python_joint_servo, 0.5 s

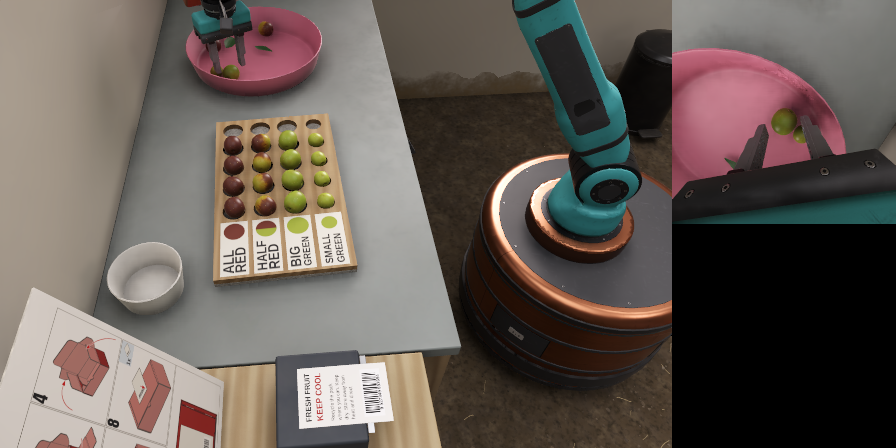R joints 8 29 72 0 79 52, 930 -123 50, 0 1 -100, 87 50 0, 46. Camera 703 902 721, -1 -64 -77, -100 1 0
arm.servo_j([0.142, 0.505, 1.255, 0.005, 1.378, 0.904])
arm.gripper.move(0.046)

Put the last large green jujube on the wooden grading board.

arm.servo_j([0.142, 0.509, 1.288, 0.005, 1.341, 0.904])
